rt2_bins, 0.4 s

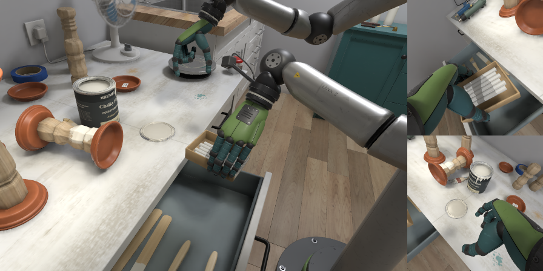R 677 -188 289, -17 34 -92, 98 2 -17, 49, tips 15 3 124, 15 91 125, 6 44 74, -10 40 66, -22 39 59. L 593 70 196, 11 -10 -99, -54 -84 2, 86, tips 15 4 125, 21 -97 126, 4 -96 126, -13 -96 122, -28 -97 106. Camera 673 542 586, -5 -81 -58, -100 1 8

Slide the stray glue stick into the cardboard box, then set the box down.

0 128 128 128 128 128 128 124 128 128 128 128 128 128 128 128 128 128 128 128 128 128 128 119 138 67 129 129 148 66 128 128 128 128 128 128 128 128 128 128 128 128 128 128 128
